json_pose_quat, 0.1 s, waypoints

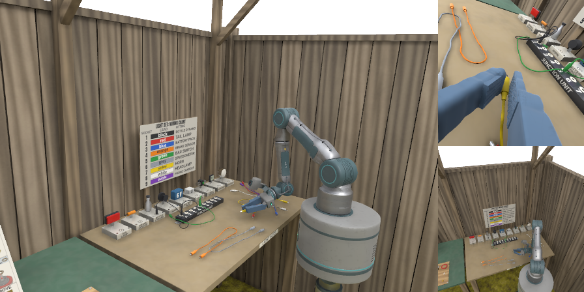R 459 28 908, 58 73 -35, 80 -59 12, 10. Base. Camera -196 1503 1619, 48 -85 -23, -87 -50 5
{"arm": {"position": [0.459, 0.028, 0.908], "rotation": [0.214, -0.718, -0.402, -0.526], "gripper": 0.010}, "base": [0.000, 0.000, 0.000]}

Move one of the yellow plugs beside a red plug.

{"arm": {"position": [0.467, 0.031, 0.888], "rotation": [0.177, -0.745, -0.350, -0.540], "gripper": 0.005}, "base": [0.000, -0.001, 0.000]}
